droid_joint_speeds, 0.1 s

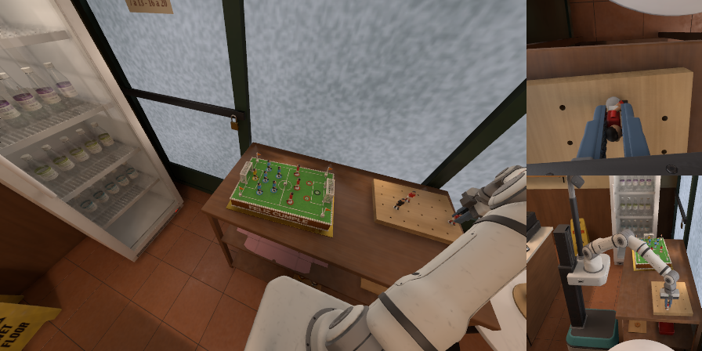R joints 35 52 66 0 62 53, 618 -391 64, 0 0 -100, -100 -3 0, 13. Torso joints 527. Base. Camera -2 181 679, 64 26 -72, 38 -92 0

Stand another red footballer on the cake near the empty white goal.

[0.00, 0.00, -0.01, 0.00, 0.02, 0.00, 0.93, 0.000, 0.000, 0.000, 0.00]
